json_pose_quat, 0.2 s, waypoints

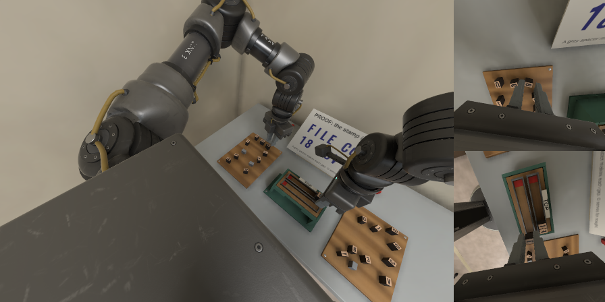R 386 -9 137, 0 1 -100, 100 7 0, 17. L 508 252 59, 0 0 -100, -24 -97 0, 21. Base. Camera 97 56 549, 38 45 -81, 77 -64 0
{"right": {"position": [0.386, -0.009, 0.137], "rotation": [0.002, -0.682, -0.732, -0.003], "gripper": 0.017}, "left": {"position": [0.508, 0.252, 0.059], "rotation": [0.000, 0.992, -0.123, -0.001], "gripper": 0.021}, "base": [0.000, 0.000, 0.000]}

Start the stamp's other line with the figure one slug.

{"right": {"position": [0.387, -0.008, 0.125], "rotation": [0.002, -0.682, -0.732, 0.001], "gripper": 0.000}, "left": {"position": [0.506, 0.253, 0.050]}}
